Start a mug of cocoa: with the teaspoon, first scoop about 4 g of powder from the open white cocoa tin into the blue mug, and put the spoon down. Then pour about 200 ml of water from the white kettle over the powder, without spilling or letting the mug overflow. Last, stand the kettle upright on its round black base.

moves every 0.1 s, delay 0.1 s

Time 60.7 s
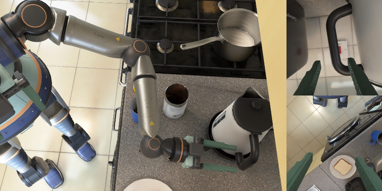C564 R440624297501600500575499566080e373587293 L564696294598517489512499599050e493677371

hold
hold
L500500500500500500500
L501500500
L505501500
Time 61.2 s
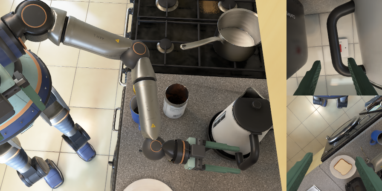C564 R440624297501600500575499566080e373587293 L565696293598514488512500599050e493678370

L510502500
L515503499
L520503498
L521503497
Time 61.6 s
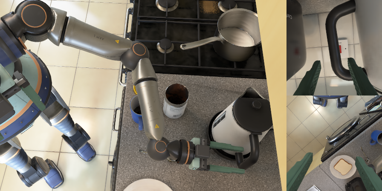C564 R440624297501600500575499566080e373587293 L569697293598514489512500599050e493678368

L521503497
L522503497
L521502497
L516502498
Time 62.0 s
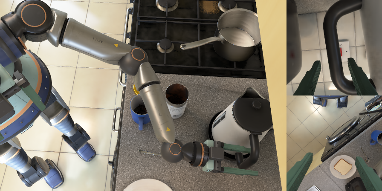C564 R440624297501600500575499566080e373587293 L579698292598514489511500599050e492677363

L511502499
L506501499
L502500500
hold
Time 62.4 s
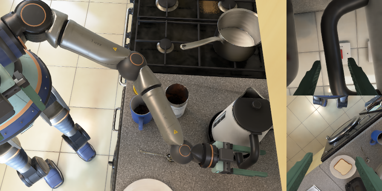C564 R440624297501600500575499566080e373587293 L585699291598514488512500599050e491677359

hold
L500500501500500500460
L500500500500500500460
L500500500500500500460
L500500500500500500460
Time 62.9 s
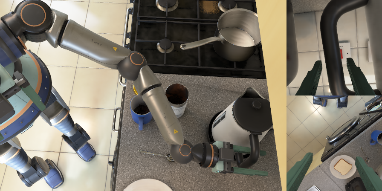C564 R440624297501600500575499566080e373587293 L585699291598514488512500599041e491677359

hold
hold
hold
L499500498503500499500
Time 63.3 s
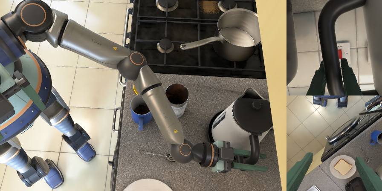C564 R440624297501600500575499566080e373587293 L585699292598514488512501599024e491677360

L499500498506501499500
L500499499510501499500e502493498
L500497501514501498500
L501495502515501498500
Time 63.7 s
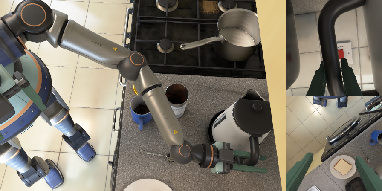C564 R441624297501600500575499566080e373587293 L584699291598514488513496599024e491676359

L500493501515501498500
L500489501514502498500
L499484499513502498500
L499479499510501498500
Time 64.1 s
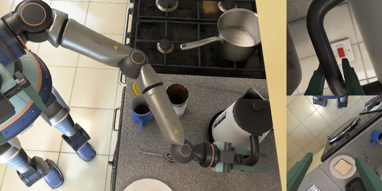C564 R441624297501600500575499566080e373587293 L585698292598514488515479597029e492674360

L499475500
L499470502507500499500
L498470501508500500500
L498474500
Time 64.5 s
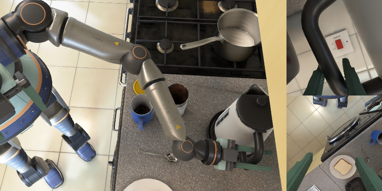C564 R441624297501600500575499566080e373587293 L585689291598513488515473595030e494671362

L498480500
L499488500
L499494500
hold
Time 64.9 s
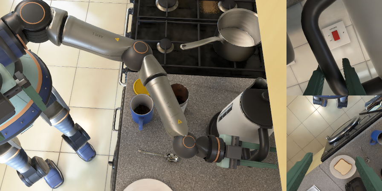C564 R441624297501600500575499566080e373587293 L585682291598514489515471595030e495668363

L498497500506500499500
hold
L498496500507500500500
hold
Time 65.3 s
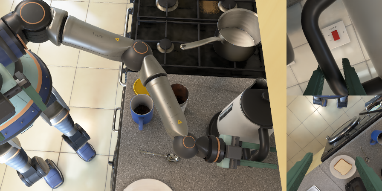C564 R441624297501600500575499566080e373587293 L585682291598513489515471594030e494668362

hold
hold
hold
L498496501
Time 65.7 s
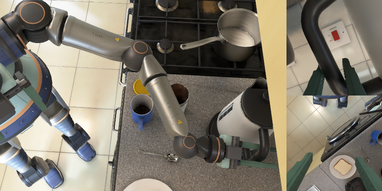C564 R441624297501600500575499566080e373587293 L585682291598514489515470594030e495668362

L497495501
hold
hold
hold
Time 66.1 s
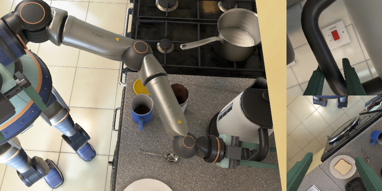C564 R441624297501600500575499566080e373587293 L584682291598514489515470594030e495668363

L495495501504500500500
L489492501501499500500
L481488501496497500500
L475485501493496500500
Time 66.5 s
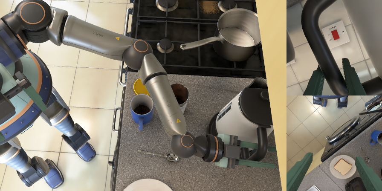C564 R441624297501600500575499566080e373587293 L583681291598514489515472595030e495668364

L472484502491495500500e500501505
L469483504490495500500e501500505
L468483505489495500500e501499505
L468484506489495500500e500502503
